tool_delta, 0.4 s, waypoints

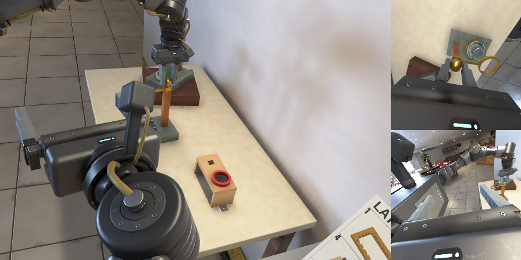R -117 253 345, -54 7 84, 84 5 53, 110. L -18 550 971, 0 100 0, -90 0 -44, 27. Base. Camera 1567, 8 61 79, 99 -13 0

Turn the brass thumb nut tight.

R500500500 L500499500500500545489 B500500500
